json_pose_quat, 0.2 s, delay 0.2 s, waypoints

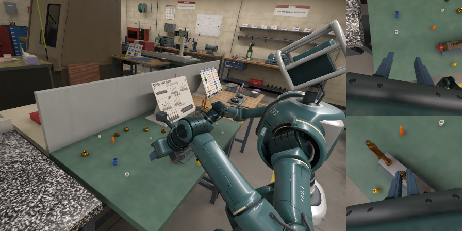R 450 56 95, 42 49 -77, 77 -64 1, 11. L 400 409 207, 58 -21 -79, -34 -94 0, 45. Base. Camera 117 829 586, 46 -78 -42, -83 -54 10
{"right": {"position": [0.450, 0.056, 0.095], "rotation": [0.142, -0.850, -0.400, -0.311], "gripper": 0.011}, "left": {"position": [0.400, 0.409, 0.207], "rotation": [0.056, 0.930, -0.166, 0.323], "gripper": 0.045}, "base": [0.000, 0.000, 0.000]}

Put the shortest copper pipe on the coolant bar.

{"right": {"position": [0.450, 0.056, 0.086], "rotation": [0.139, -0.851, -0.400, -0.309], "gripper": 0.000}, "left": {"position": [0.400, 0.409, 0.208], "rotation": [0.055, 0.930, -0.167, 0.322]}}
